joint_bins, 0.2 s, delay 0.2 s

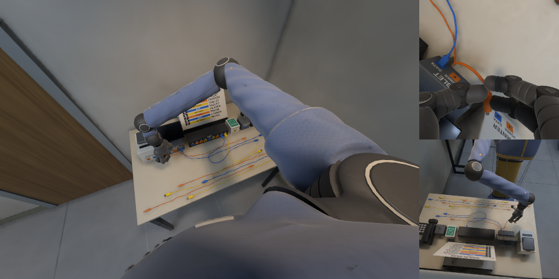R joints 82 12 -113 98 -71 -20 46, 687 43 121, 16 -8 -98, -64 75 -17, 0, tips 0 -13 159, 15 2 159, -15 12 161. Torso joints 929. Base. Camera 128 -32 937, 56 -23 -79, -38 -92 0

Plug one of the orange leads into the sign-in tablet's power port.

129 125 120 123 128 132 155 0 128 128 128 128 128 128 128 128 128 128 128 128 128
